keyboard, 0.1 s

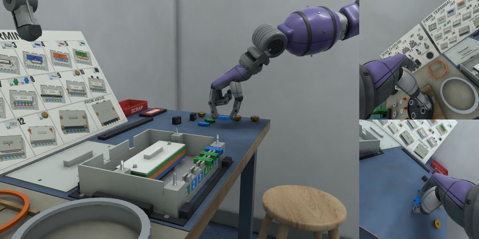R 121 204 833, 0 100 0, -94 0 33, 15, tips 15 27 124, 15 69 126, 7 44 68, -10 40 60. L -162 -10 261, 0 100 0, 90 0 -43, 96, tips 15 12 123, 21 -106 124, 4 -106 125, -13 -107 122. Base. Camera 245, 0 25 97, 100 1 0

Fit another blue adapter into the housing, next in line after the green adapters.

R> a3 r12 s16 x15 middle 0 0 -1 ring 0 1 -1
